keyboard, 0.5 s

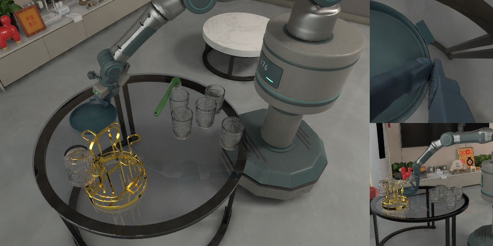R -320 772 888, -28 93 24, 58 -4 81, 2. Camera 789, 1 71 70, 100 -1 0

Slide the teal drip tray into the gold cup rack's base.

> d28 s22 e9 x1
